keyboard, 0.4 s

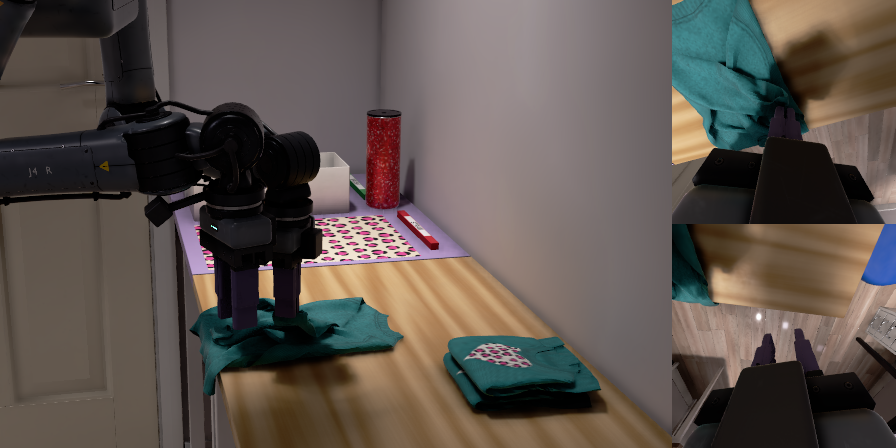R -113 443 1138, 1 100 0, 51 0 -86, 30. L -65 516 1348, -1 100 0, -31 0 -95, 3. Base. Camera 595, 0 28 96, 100 -1 0

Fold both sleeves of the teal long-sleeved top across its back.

L> d2 f10 s11 e2 x3
